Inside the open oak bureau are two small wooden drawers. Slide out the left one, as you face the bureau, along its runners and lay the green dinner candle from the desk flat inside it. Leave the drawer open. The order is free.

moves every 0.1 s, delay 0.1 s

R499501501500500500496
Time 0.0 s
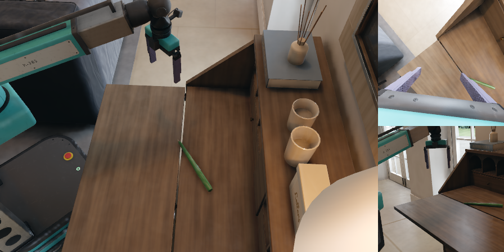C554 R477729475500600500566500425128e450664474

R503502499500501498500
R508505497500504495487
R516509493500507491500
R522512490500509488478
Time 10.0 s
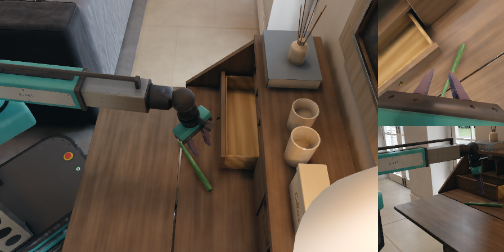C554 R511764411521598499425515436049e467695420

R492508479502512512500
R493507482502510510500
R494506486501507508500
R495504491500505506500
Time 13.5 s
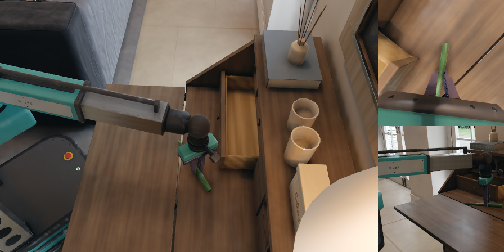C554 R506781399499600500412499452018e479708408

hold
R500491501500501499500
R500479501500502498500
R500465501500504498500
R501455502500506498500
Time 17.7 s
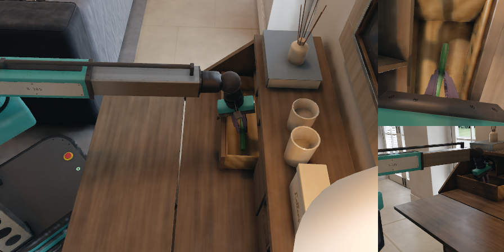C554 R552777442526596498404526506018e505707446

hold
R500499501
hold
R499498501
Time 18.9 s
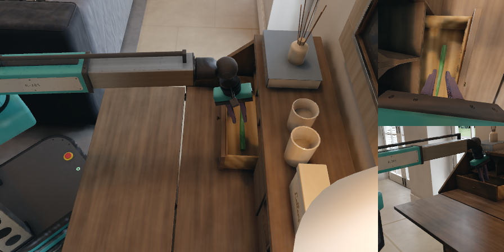C554 R546756442527596498404527506029e498686447

R479453503
R473458503500500501532
R469469503
R469480503500500500525
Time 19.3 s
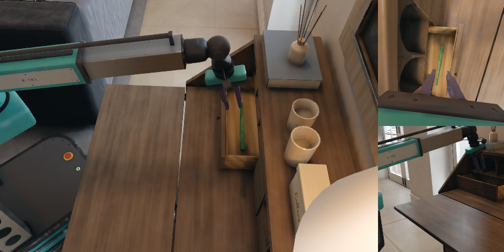C554 R538739443526596498404526506045e491673447

R474488502
R482492502
R491496502
hold
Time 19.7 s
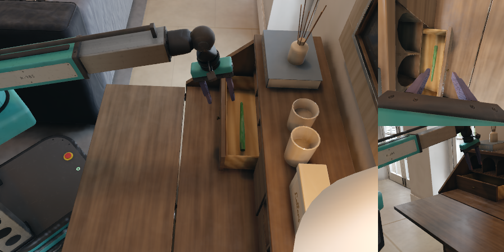C554 R528732443527596499404527506070e481668447

hold
hold
hold
hold
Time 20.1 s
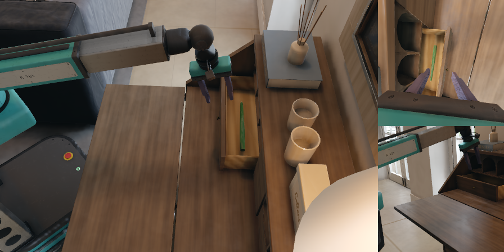C554 R527731443526596499404526506070e480667448

hold
hold
hold
hold
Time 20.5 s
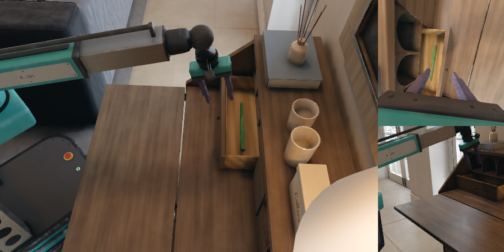C554 R527732443526596499404526506070e480667448

hold
hold
hold
hold
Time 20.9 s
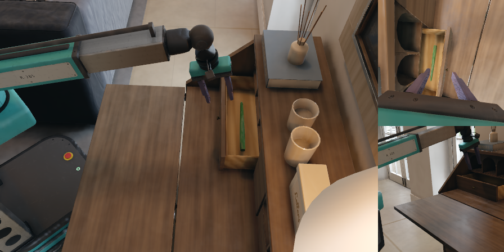C554 R527732443526596499404526506070e480667448

done
